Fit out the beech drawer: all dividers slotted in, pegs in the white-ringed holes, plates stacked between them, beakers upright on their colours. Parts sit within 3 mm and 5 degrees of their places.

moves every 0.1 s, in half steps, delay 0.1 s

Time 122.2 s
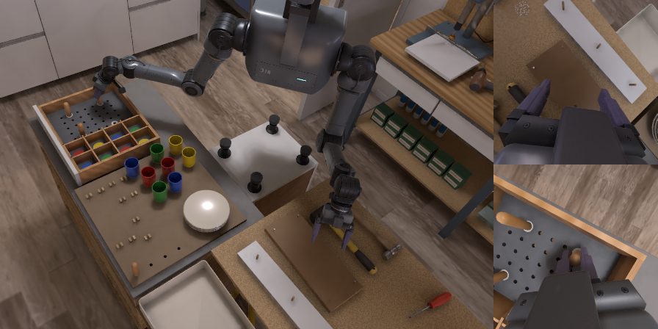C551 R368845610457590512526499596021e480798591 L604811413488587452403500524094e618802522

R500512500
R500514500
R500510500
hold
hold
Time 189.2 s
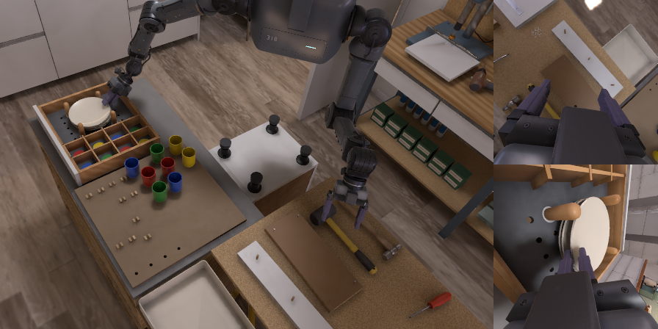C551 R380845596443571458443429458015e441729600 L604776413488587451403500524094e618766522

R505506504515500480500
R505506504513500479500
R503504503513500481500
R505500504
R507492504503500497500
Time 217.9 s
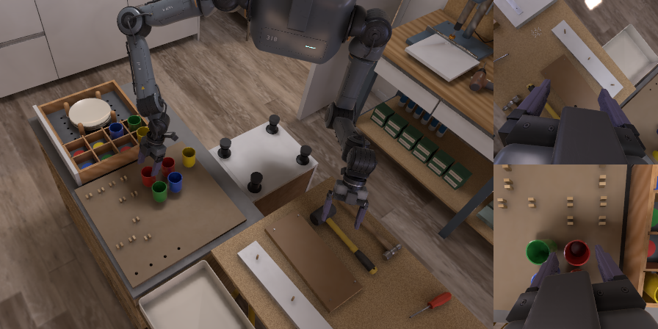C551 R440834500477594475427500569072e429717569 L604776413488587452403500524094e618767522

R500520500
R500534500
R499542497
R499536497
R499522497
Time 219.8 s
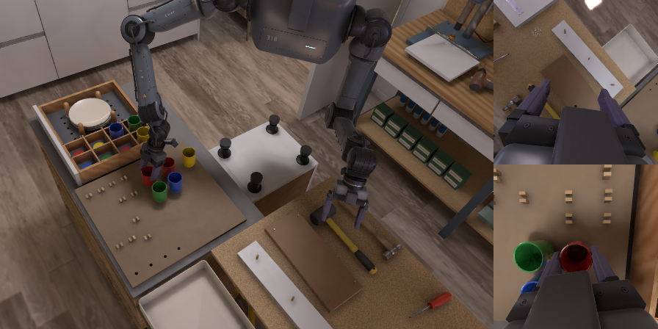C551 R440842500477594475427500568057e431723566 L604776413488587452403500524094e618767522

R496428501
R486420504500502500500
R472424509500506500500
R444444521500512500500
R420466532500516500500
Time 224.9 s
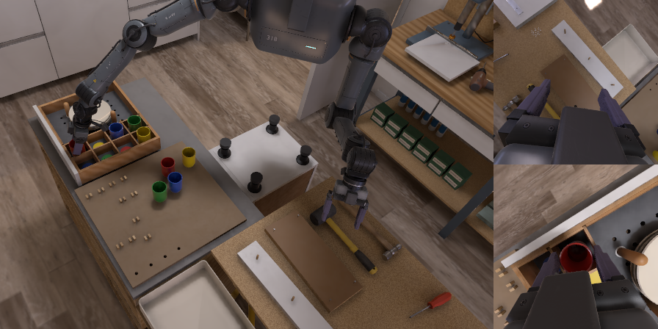C551 R362843530468594491472500596068e433725563 L604776413488587452403500524094e618766522

R500480500
R506464500500498500504
R522446497500496500500
R551448492500492500500
R580468487500486500500
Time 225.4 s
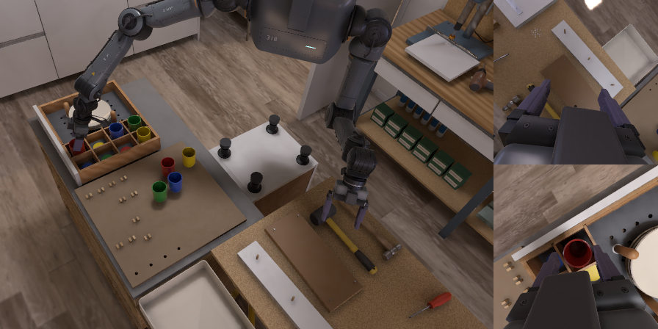C551 R365835530467594490471500596071e428716571 L604776413488587452403500524094e618766522

R599490482500482500500e487456527
R604498480501482498500
R604500480501482498500
R605502482500480500500
R605502482498480499500
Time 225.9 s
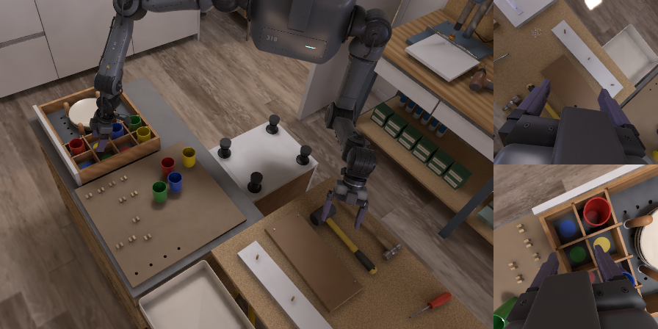C551 R390831525469594486457499590072e425705579 L604776413488587452403500524094e618767522

R603502482498482499500
R601500483500482500500
R603500482501482498500
R603500482501482498500
R603500482500482500500
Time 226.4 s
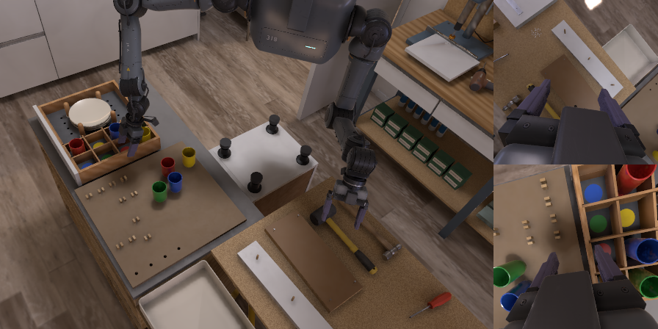C551 R419831520472594480441500581072e425705580 L604776413488587452403500524094e618767522

R603502482500482500500
R602502484500482500500e506526481
R596502484500482500500
R585502484500484500500
R567508489500488500500
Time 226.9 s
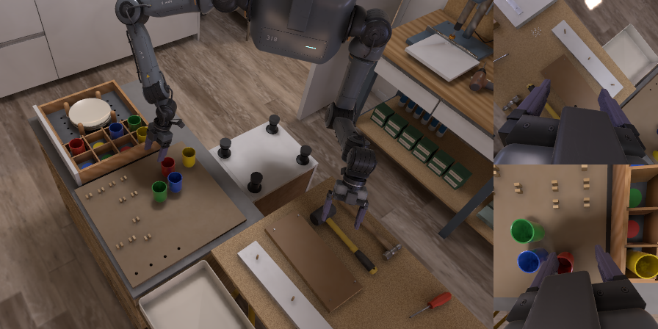C551 R446831515476594476428500569072e427711576 L604776413488587452403500524094e618767522

R545512492500492500500
R525512496
R509512499500498500500
R502508501
R500504500
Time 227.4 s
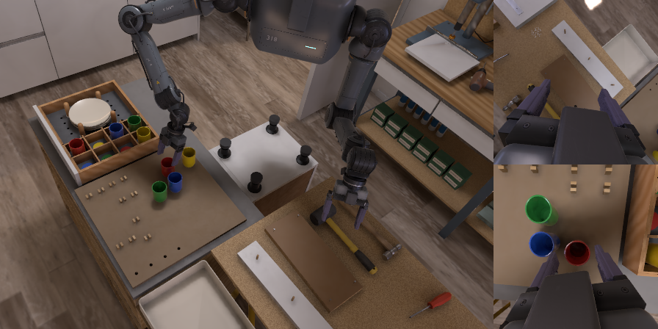C551 R458834513478594474424499564072e429717574 L604776413488587452403500524094e618767522

hold
hold
hold
hold
R500508500
R500518500
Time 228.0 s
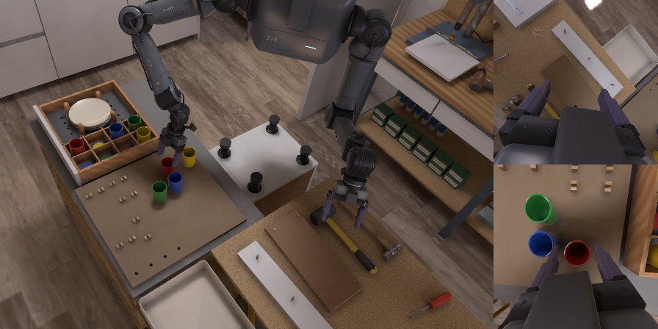C551 R458834513478594474423500564072e429718574 L604776413488587452403500524094e618767522

R500532500
R500540500499500497500
R500534500
R499522502500500500500
R500512500
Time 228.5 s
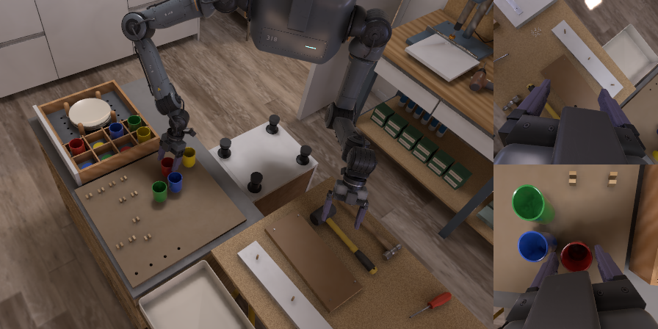C551 R457843513478594474424501564072e431722572 L604776413488587452403500524094e618767522

hold
hold
R500498500500500500479
hold
hold
hold
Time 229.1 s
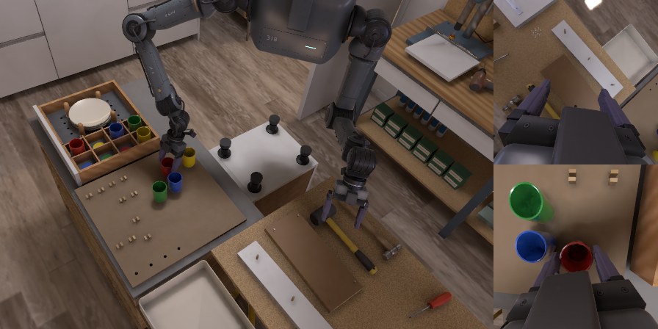C551 R458844513478594474424500564058e431723572 L604776413488587452403500524094e618767522

hold
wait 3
R500488500
R500472500
R498450499
R498432499
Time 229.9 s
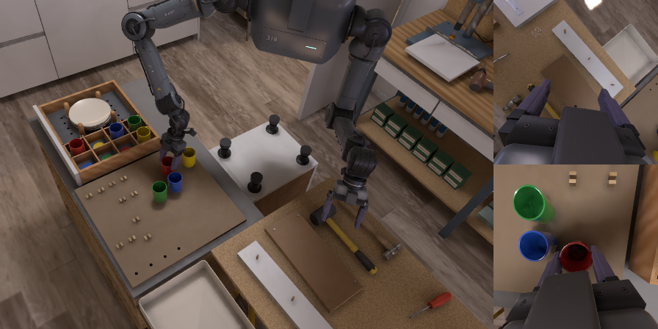C551 R458841513478594474424500564056e431722573 L604776413488587452403500524094e618767522

R490424505500504500500e479446512
R479426512500508500500
R454440523500514500500
R431460536500522500500
R417480546500526500500
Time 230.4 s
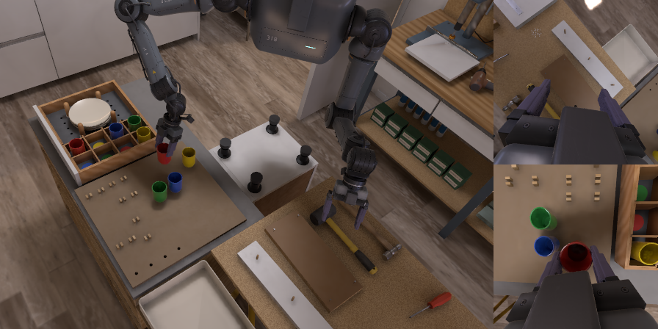C551 R452822516477594475428501569056e425707578 L604776413488587452403500524094e618767522

R413494547500528500500
R410500548500530500500
R409500550502530501500
R409500550500530500500
R413502547500528500500
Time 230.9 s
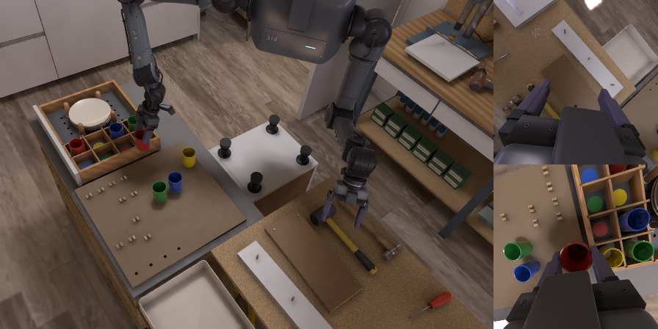C551 R428820529471594482449500586056e424695585 L604776413488587452403500524094e618767522

R425508542500524500500
R440516533500520500500
R464522520502512501500
R484524509502506501500
R494518504
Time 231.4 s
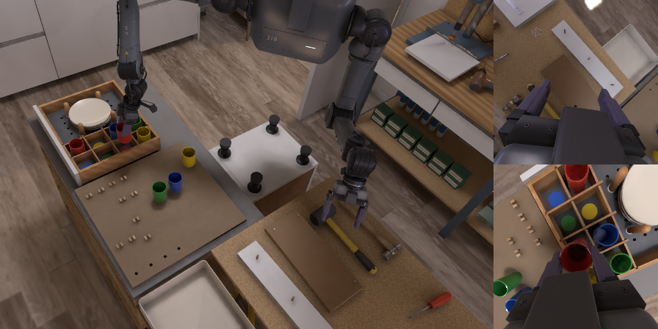C551 R410823539468594489467500595056e424692587 L604776413488587452403500524094e618767522

R497512501
hold
hold
hold
hold
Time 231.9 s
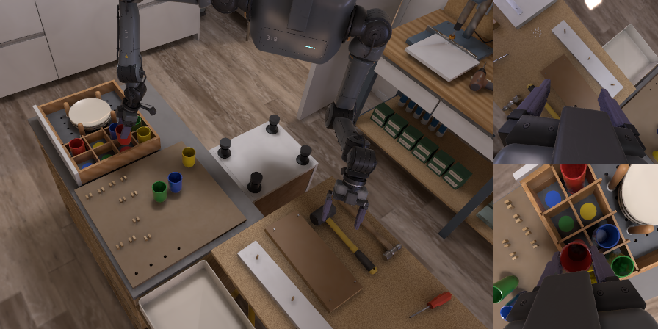C551 R410826540468594490468500595056e424695586 L604776413488587452403500524094e618767522

hold
R500512500
R500526500497500501500
R501544503
R501554503
R499552502
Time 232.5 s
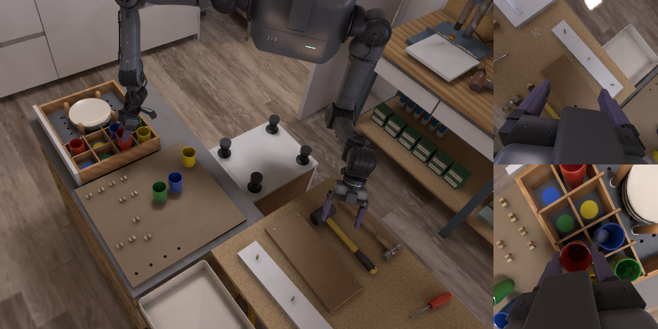C551 R410833540468594489468501595056e424699585 L604776413488587452403500524094e618767522

R500540500
R499528502
R499520502
R500510500
R500502500
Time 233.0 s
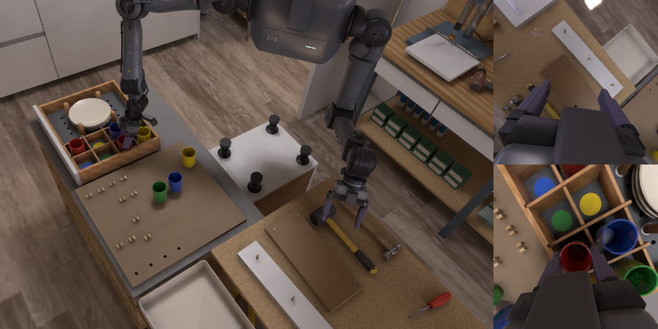C551 R410842540468594488468501595056e426708582 L604776413488587452403500524094e618767522

hold
hold
R500500500498500499511
hold
R500500500500500500500
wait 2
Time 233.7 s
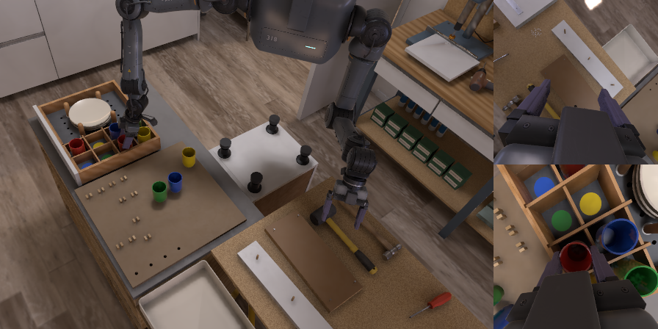C551 R410842540468594488468501595056e426708582 L604776413488587452403500524094e618767522

hold
R501494498
R500484500
R507466498500498500505
R522448497500494500500
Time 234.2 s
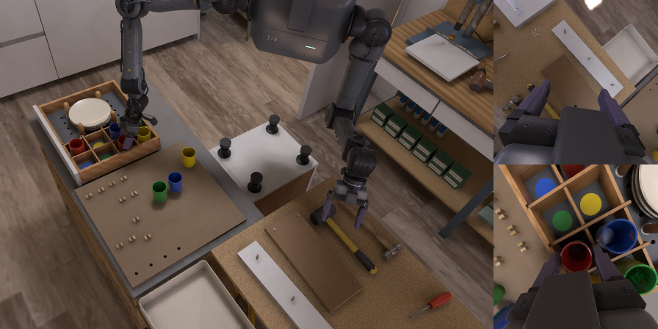C551 R410841540468594488468501595067e426707583 L604776413488587452403500524094e618767522

R545450492500488500500
R573470489500480500500
R594488485500476500500
R600496485500474500500
R601500483500472500500
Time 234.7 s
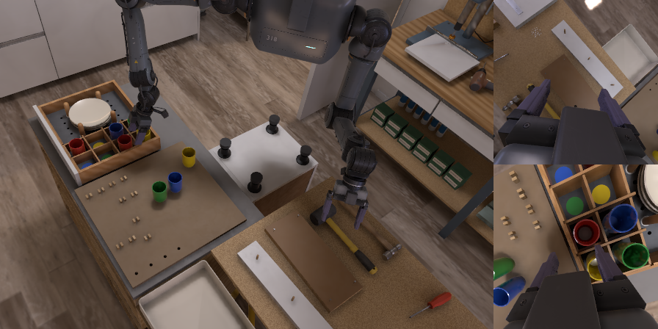C551 R425831537470594484455501589072e425700585 L604776413488587452403500524094e618767522

R598500484500472500500e504524489
R600500485500472500500e505528485
R599500482500472500500
R602502486500472500500
R600500485500474500500
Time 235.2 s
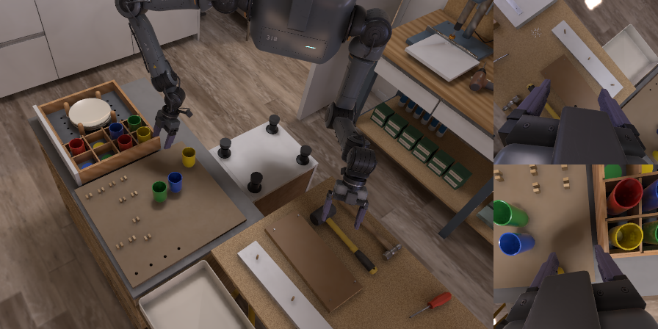C551 R452831533475594476433501574072e426707583 L604776413488587452403500524094e618766522

R591502486500476500500
R578506488500478500500
R560508491500484500500
R538510494500490500500
R520512496500494500500
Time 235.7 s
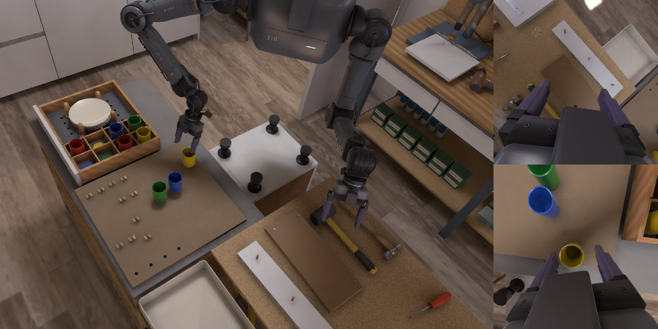C551 R475832529480594472419500559072e430719579 L604776413488587452403500524094e618766522

R509512499500496500500
hold
R500502500
hold
hold
hold
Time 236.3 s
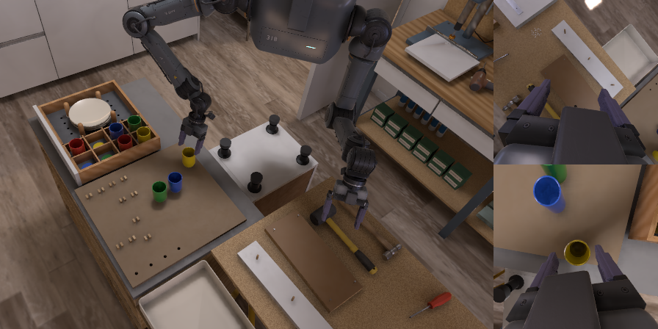C551 R478834529481594471417500556072e431721578 L604776413488587452403500524094e618766522

hold
R498510499
R498520499e504510489
R501532498
R499540497
R500536500
